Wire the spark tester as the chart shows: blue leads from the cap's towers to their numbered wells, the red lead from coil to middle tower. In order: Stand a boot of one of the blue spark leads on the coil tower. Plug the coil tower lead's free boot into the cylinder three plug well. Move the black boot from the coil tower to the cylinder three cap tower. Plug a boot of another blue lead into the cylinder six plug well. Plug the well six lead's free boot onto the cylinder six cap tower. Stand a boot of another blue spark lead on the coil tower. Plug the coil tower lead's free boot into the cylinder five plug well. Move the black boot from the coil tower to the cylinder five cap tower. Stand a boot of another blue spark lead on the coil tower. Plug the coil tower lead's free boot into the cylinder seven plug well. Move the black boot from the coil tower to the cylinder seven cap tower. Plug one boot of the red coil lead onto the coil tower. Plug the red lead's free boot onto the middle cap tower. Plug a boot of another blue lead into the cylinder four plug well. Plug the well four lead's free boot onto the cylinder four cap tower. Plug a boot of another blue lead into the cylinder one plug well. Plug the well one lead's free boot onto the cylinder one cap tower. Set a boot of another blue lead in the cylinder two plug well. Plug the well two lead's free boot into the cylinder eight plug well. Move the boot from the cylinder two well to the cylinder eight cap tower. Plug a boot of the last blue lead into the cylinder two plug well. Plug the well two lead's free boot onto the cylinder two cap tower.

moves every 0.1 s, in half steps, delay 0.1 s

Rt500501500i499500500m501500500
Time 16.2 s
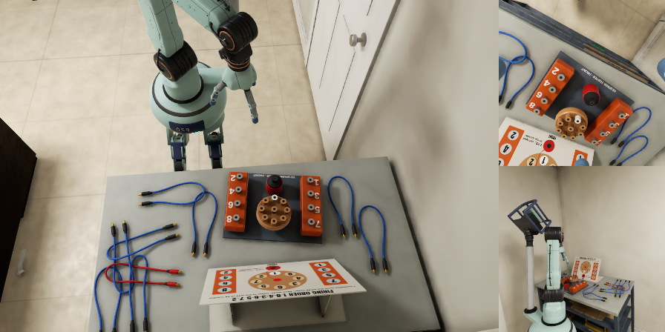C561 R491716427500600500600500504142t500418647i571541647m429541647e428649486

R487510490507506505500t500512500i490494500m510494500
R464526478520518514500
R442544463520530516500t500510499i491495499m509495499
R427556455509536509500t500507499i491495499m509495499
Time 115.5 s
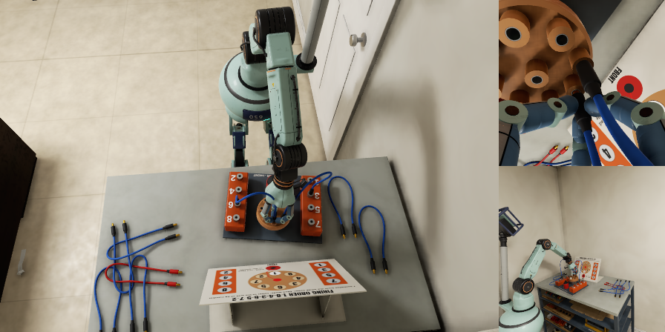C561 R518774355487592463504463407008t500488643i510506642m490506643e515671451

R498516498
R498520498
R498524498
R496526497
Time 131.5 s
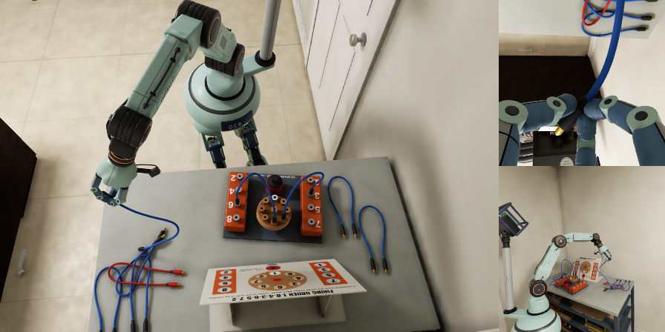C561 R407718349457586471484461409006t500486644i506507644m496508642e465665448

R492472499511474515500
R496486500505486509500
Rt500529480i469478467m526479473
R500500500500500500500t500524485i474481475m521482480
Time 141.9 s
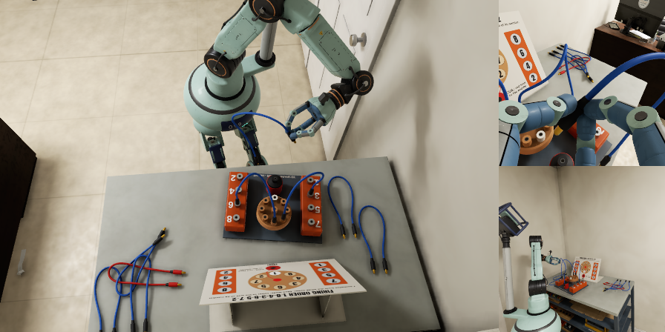C561 R529725404421526445454533582005t500486644i506507644m496507642e514661471

hold
hold
hold
hold
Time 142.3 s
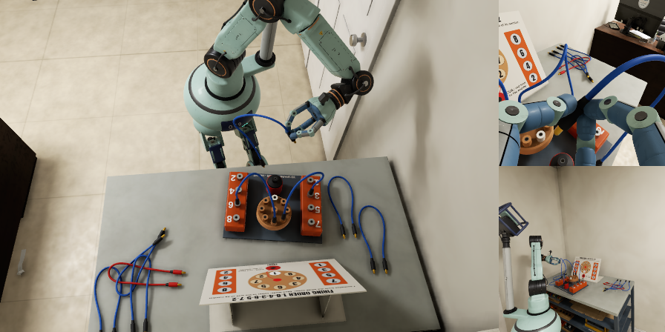C561 R529725404421526445454533582005t500486644i506507644m496507642e514661471

hold
hold
hold
hold
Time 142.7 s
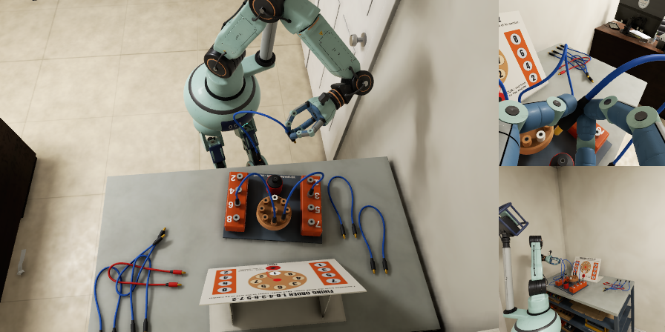C561 R529725404421526445454533582005t500486644i506507644m496507642e514661471

hold
hold
hold
hold
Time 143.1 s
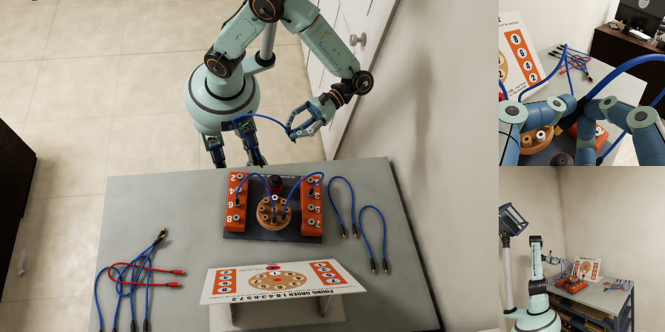C561 R529725404421526445454533582005t500486644i506507644m496507642e514661471

hold
hold
hold
hold
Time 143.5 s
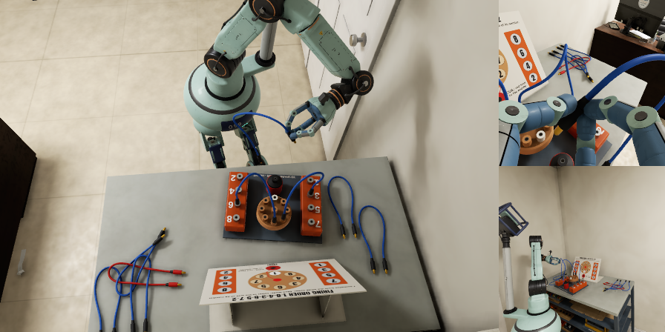C561 R529725404421526445454533582005t500486644i506507644m496507642e514661471

hold
R504518498500500502500
R509538495
R511546495502498504500
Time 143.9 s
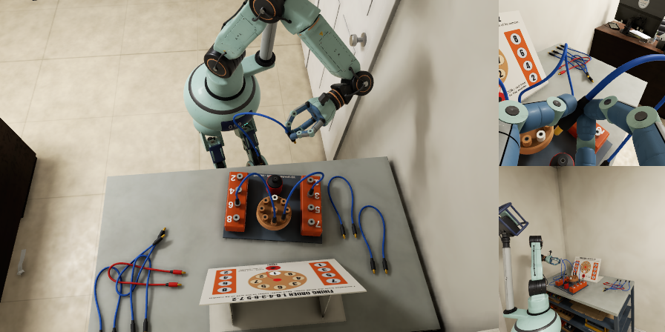C561 R529727404421525445454533582005t500486644i506507644m496507642e515662470

R508548497
R504554498504496504500t500532477i467477463m529478468
R502562496503496508500t500527482i472479471m524481476
R499568494505494513500t500524485i474481476m522483480
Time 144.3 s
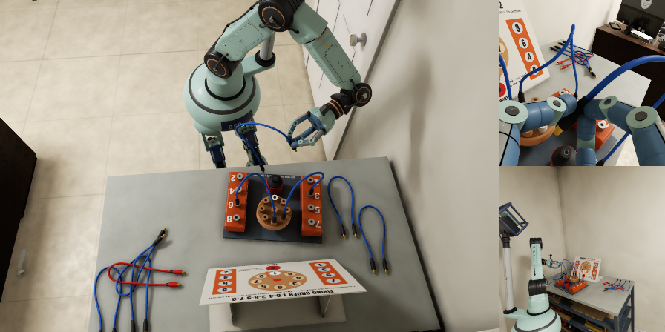C561 R531738403421524444451531582005t500486644i506507644m496507642e521667467

R497572494506492517500
R493570493508490521500
R489566493510490525500i474481475
R485560492510492525500
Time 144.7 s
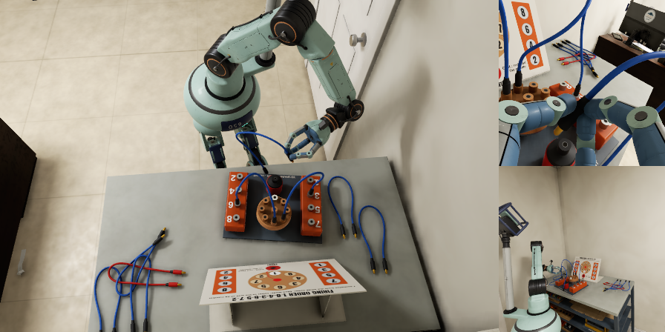C561 R530753401422516440443520580006t500486645i506507644m496507642e530675462

R483554490510492525500
R483548488509492527500
R481542490509492529500
R481534488509494529500
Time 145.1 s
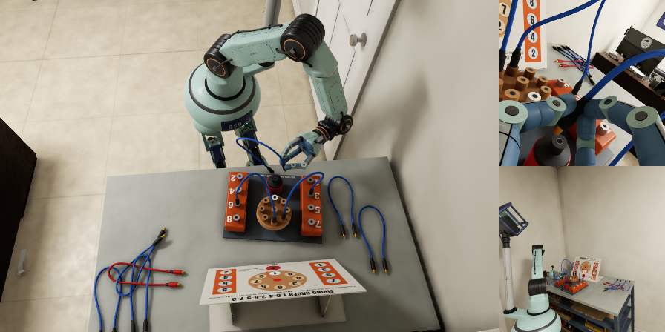C561 R527764399423504436436503577006t500486645i506507644m496507642e537686456

R481526488510496525500
R487516491505496515500
R492508495
R496502500500500500500
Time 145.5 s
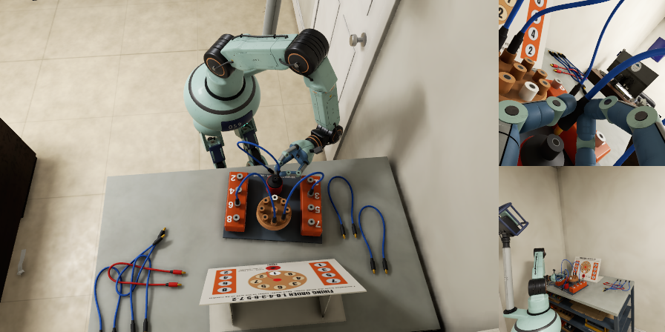C561 R523770397425495434435487575006t500486645i506507644m496507642e540693452

hold
R500500500
hold
hold
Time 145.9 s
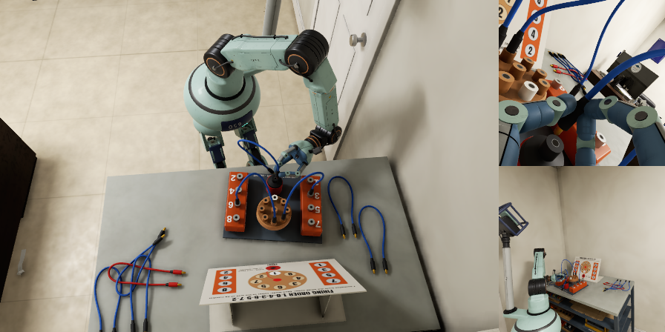C561 R523770396426495433434487574006t500486645i506507644m496507642e540693451

R496506504502500502500
R491512509504500504500
R493512507
R498510502
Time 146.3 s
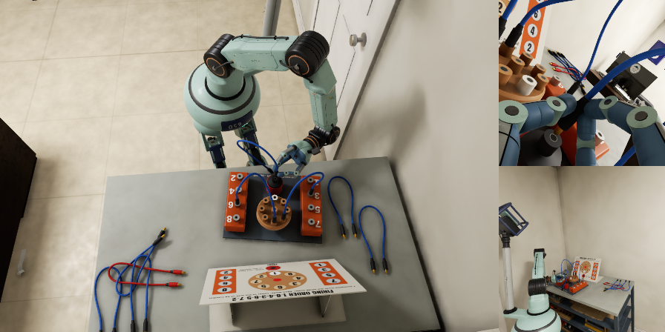C561 R522772397426494433435484574006t500486645i506507644m496507642e541694451

R498508500
R498508498
R498508500
R500508500
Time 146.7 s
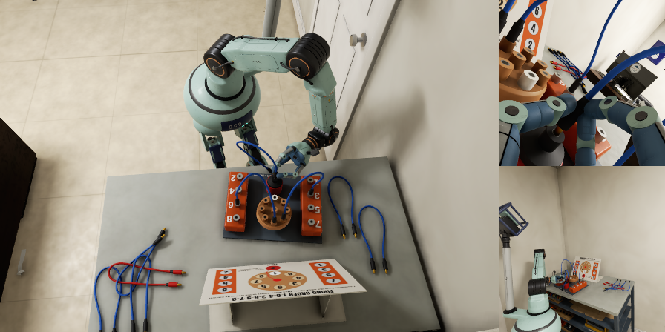C561 R521774397426494433435484574006t500486645i506507644m496507642e541696451

hold
hold
hold
hold
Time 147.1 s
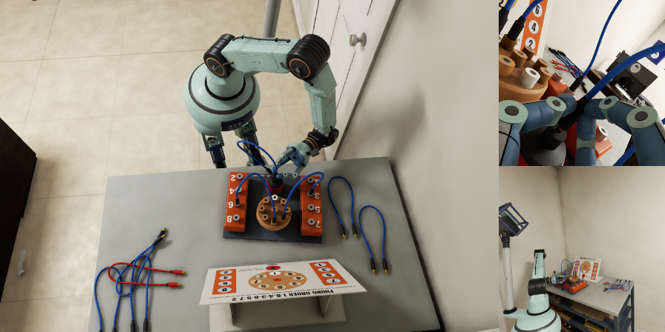C561 R521775397426494433435485574006t500486645i506507644m496507642e542696450

hold
R500506500
R500510500
R500512500t500528482i471479470m525481475
R500512500t500531478i468477464m528479470
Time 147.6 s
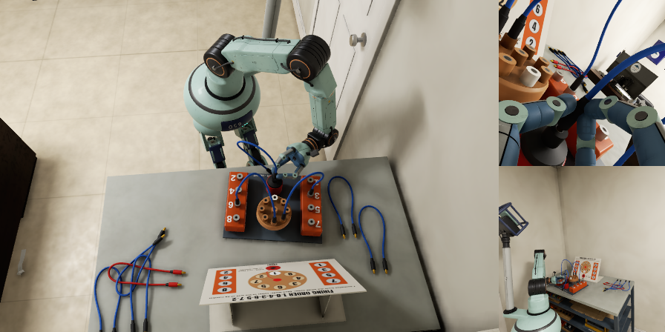C561 R521775397426494433435485574006t500486645i506507644m496508642e542697450

Rt500534475i465476459m530477465
hold
hold
hold
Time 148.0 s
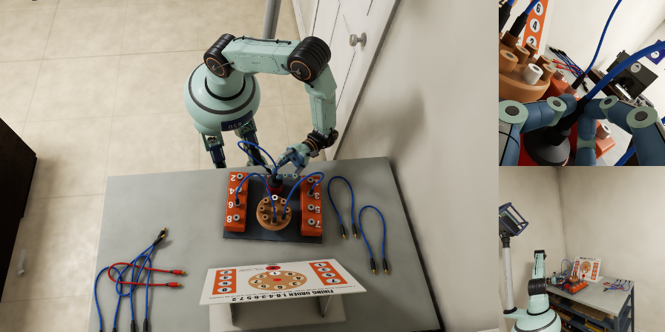C561 R521776397426494433435485574006t500486644i506507644m496508642e542698450

hold
R498502500t500533476i465476460m530478466
Rt500525484i473481473m523483478
R500502500t500508496i493493493m504494496
Rt500494502i510502502m488503504
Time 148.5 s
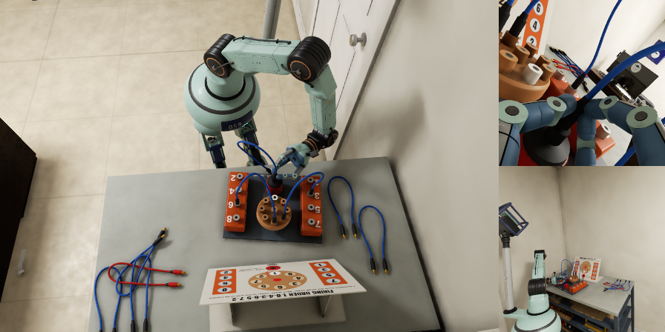C561 R521776397426494433434485574006t500486644i506507644m496508642e542698450

Rt500493502i512503502m486504505
Rt500493502i511503502m485504505
Ri509502502m490502503
Rt500499500i503501501m497500501
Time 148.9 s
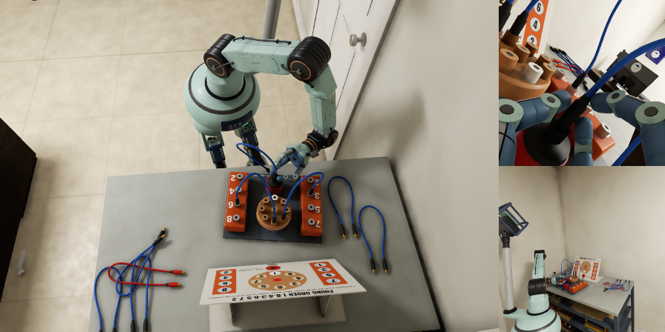C561 R521777397426494433435485574024t500479647i516510646m484511646e542698450

R502500502t500501500
R511498511
R524496522
R533494533496500496500m501500500
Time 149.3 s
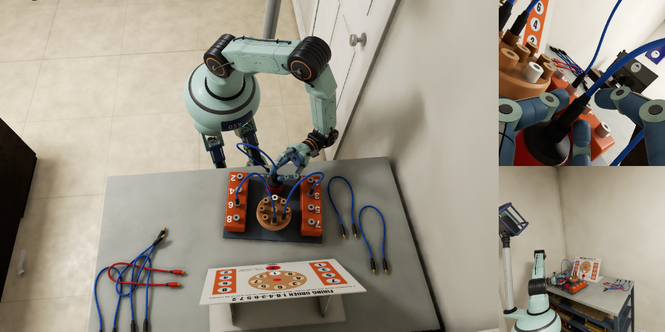C561 R522776398426494433435484574028t500478647i519511647m480511647e543698451

R536492540493500487500
R524492541488500475500
R509492535482498462500t500496500i503501500m497502500
R497494530479500452500
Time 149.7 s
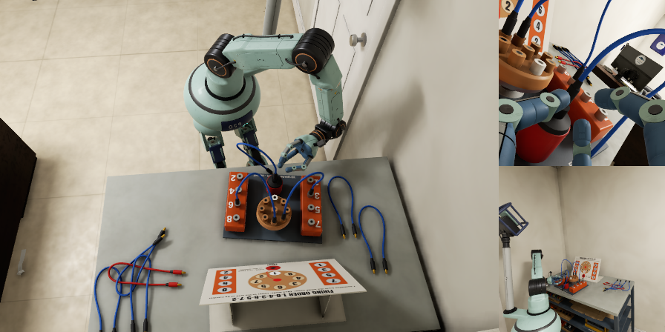C561 R529775405426497433433492574028t500479647i519511647m481511647e545695457

R491494529475502445500i502501500
R487494529475504443500
R487494529477506445500
R487494527477510445500
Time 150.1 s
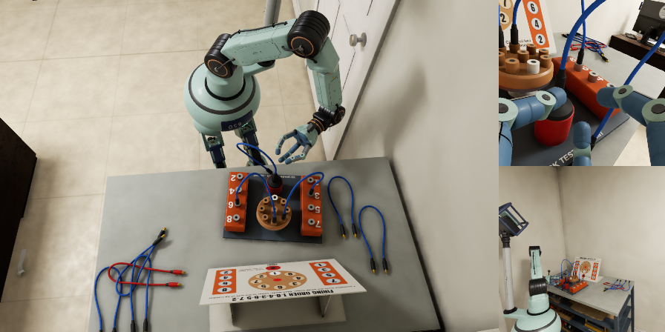C561 R527774413428516432439534572034t500475647i522512647m478513647e540684463

R487494527475512443500
R487494527477514445500
R487494529479516446500
R487494529479518446500
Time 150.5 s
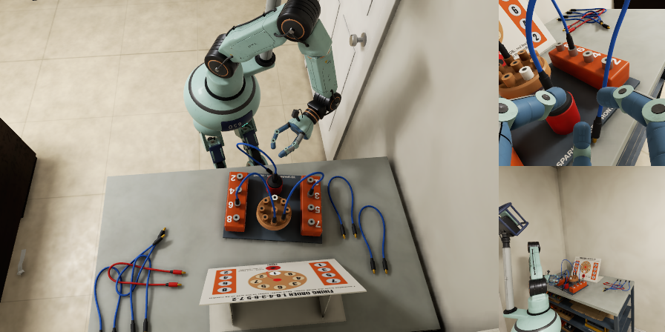C561 R525774418433530433462564567034t500475647i521512647m478513647e532674468

R487494527479520446500
R487494527481522446500
R485494527483524446500
R485494527485526448500
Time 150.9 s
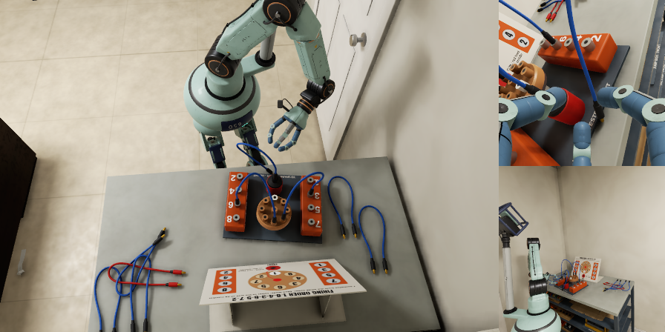C561 R522773425441549436507582556034t500475647i521512647m478513647e521665473

R485494527485528448500
R487494527487530450500
R487494527493532453500
R487494525496534455500
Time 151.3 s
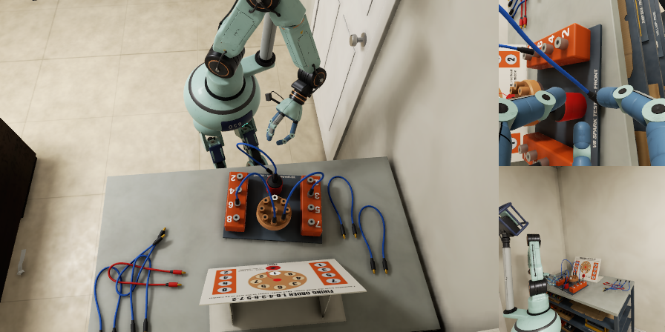C561 R519772432450563441549577541034t500475647i521512647m478513647e509657478

R486494523500536458500
R486496519506538464500
R487496511507542467500
R488496501507544467500
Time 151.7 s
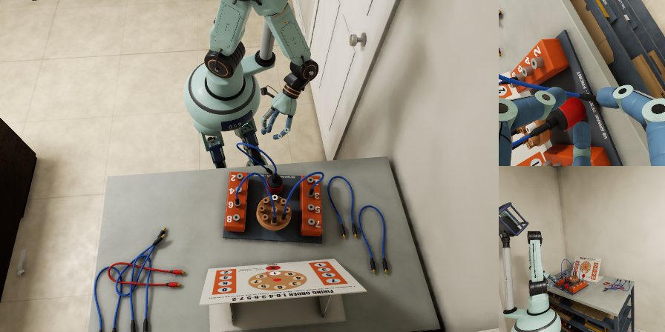C561 R516771437458578453579556522034t500475647i521512647m478513647e495652482

R487498491505546466500
R485500484501548466500
R486500483499548466500
R486500483499548466500
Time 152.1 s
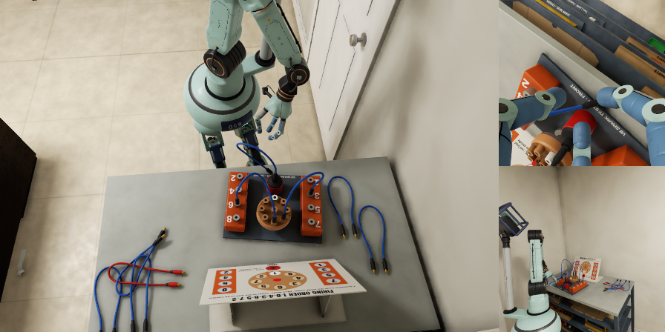C561 R514771436467589469594533493034t500475647i521512647m478513647e486650485

R484500482499550466500
R484500482501552468500
R486500483503552468500
R486500482505552470500
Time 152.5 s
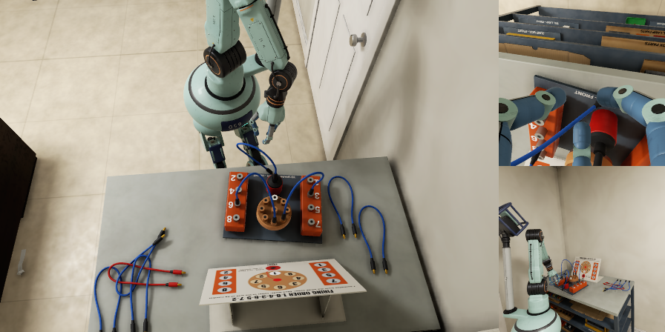C561 R511772433481596480590509457034t500475647i521512647m478513647e481649489

R486500483505554470500
R484502482505554470500
R483502484505552470500
R485502484505552470500
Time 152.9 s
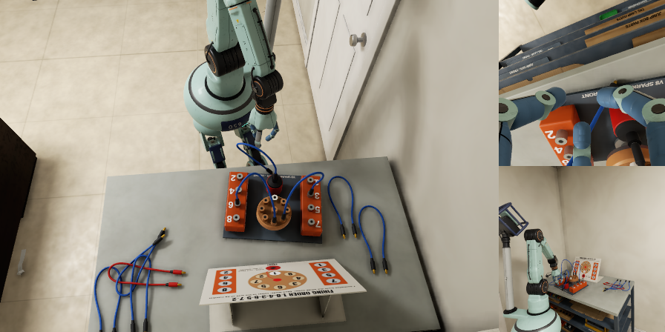C561 R508772429497599488565493424034t500475647i521512647m478513647e480649491

R485502484507552471500
R483502484511552471500
R485502484513550471500
R487500487507542475500
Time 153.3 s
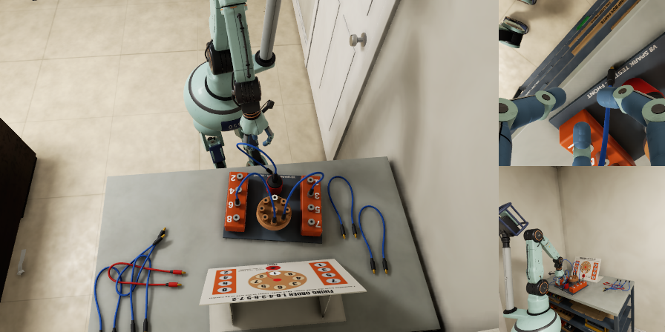C561 R506772426514599491533487406034t500475647i521512647m478513647e481649490

R489500491498532478500
R494500495497518486500
hold
hold
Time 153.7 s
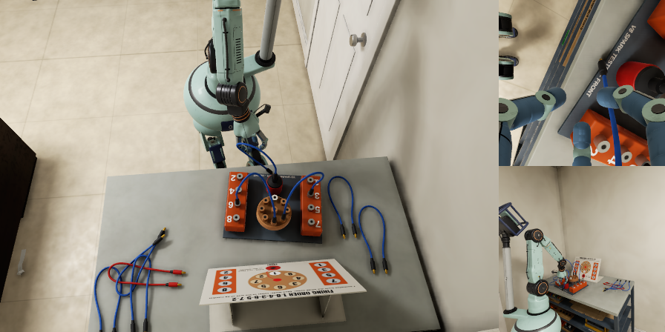C561 R503772423529595488502487401034t500475647i521512647m478513647e482649489

hold
hold
hold
R500502502
R502502502
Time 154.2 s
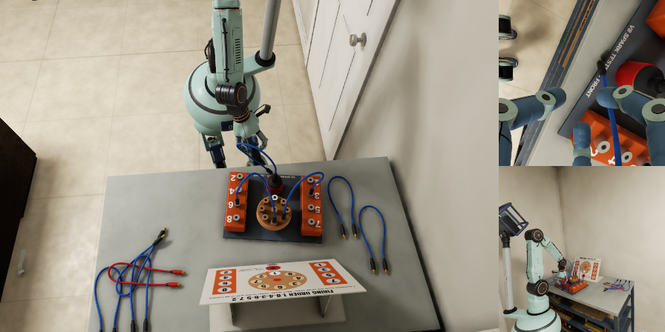C561 R504772423530595488501487401034t500475647i521512647m478513647e482649489

hold
hold
hold
R504506496504516500500t500501500m501500500
R511512491510532501500
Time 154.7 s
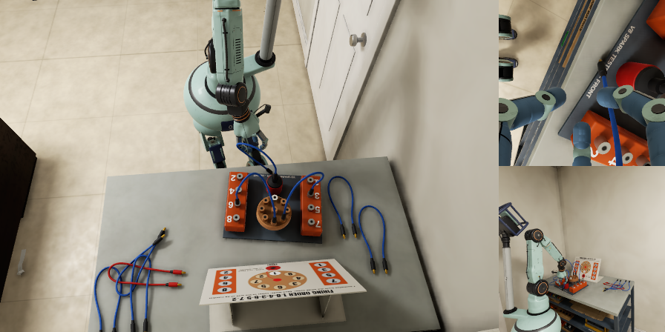C561 R504772423530595488502487401034t500475647i521512647m478513647e482649489

R517516488514544503500
R521520486516552504500
R521522486516556504500
R521520486514556503500
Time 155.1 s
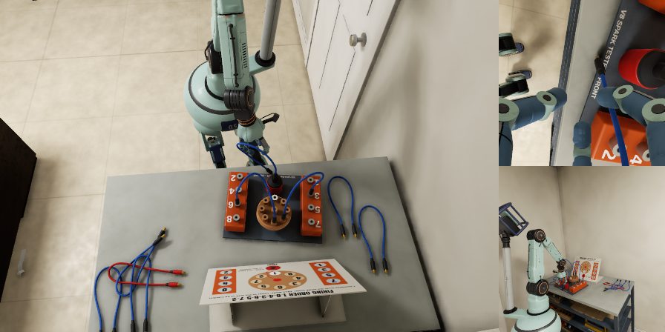C561 R507776421524596489471496404033t500476647i521512647m479513647e483650484

R521520486512558505500
R522520484512558505500
R522522484510558505500
R522522484510558505500
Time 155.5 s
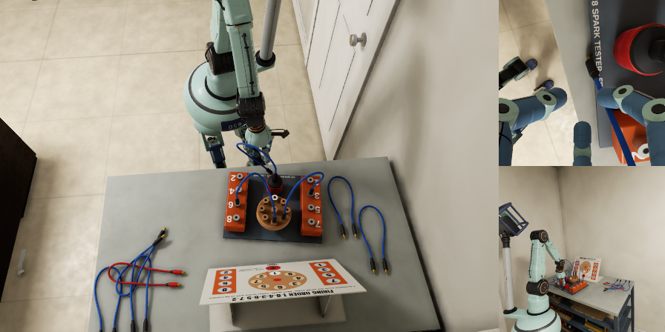C561 R511781418516598490434503425033t500476647i521512647m479513647e486652476

R521522486508560505500
R519522486506558505500
R513526487504550502500
R505534488504538502500
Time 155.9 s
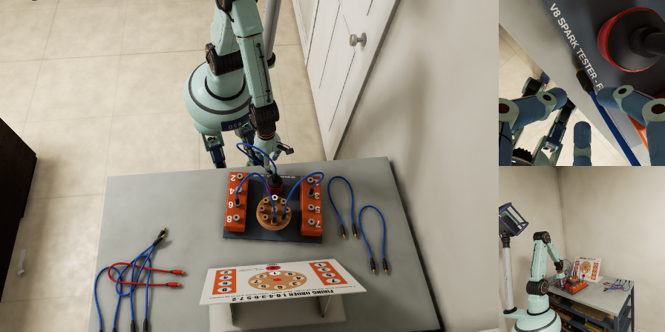C561 R516786415507599491408503461033t500476647i521512647m479513647e490655469

R499540490502524502500
R493542491
R492536495500502500500
R496526498
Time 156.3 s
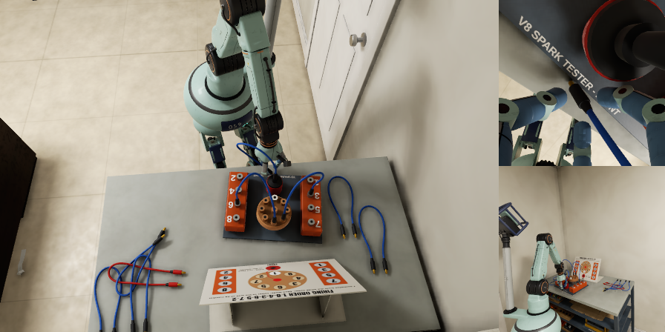C561 R516794412504600492402502479033t500476647i521512647m479513647e494659460

hold
R500504500
hold
hold
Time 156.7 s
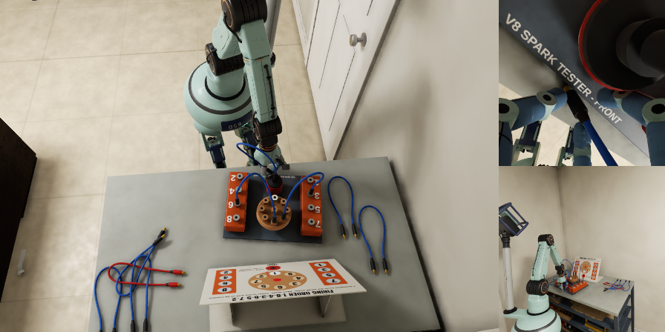C561 R515798412504600492402503479033t500476647i521512647m479513647e495661458

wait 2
Rt500512500i489494500m510494500
Rt500510496i488493494m513492494
Rt500504499i496498499m504497499
Rt500502499i497499499m503498499
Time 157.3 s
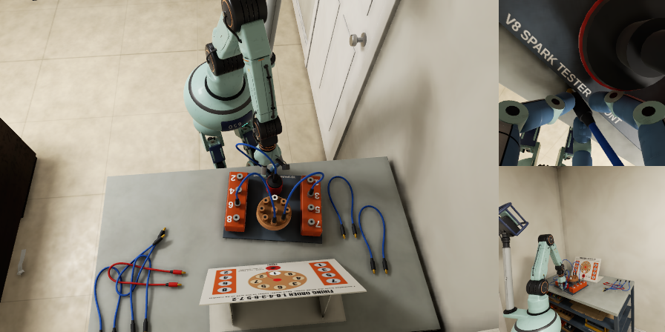C561 R515797412504600492402503479014t500485645i513507644m488507645e495661457

Rt500517493i480489489m520489488
Rt500530481i465480471m535480470
Rt500533475i462478460m539478459
hold
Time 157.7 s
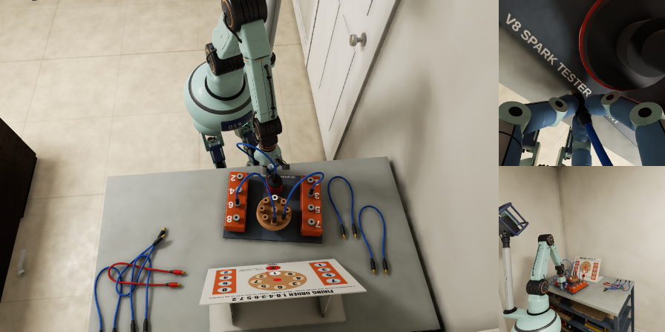C561 R515797412504600492402503479008t500488645i510506644m490506644e495661458

R498500500i463479461
Rm537479460
hold
hold
hold
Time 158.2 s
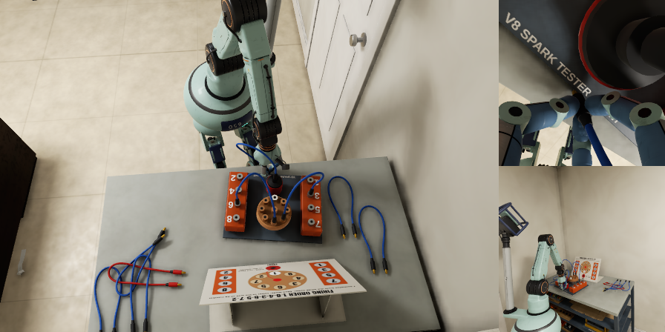C561 R515797412504600492402503479007t500489644i510506644m490506644e495661458

hold
R500500498
hold
hold
R502482498500502500500
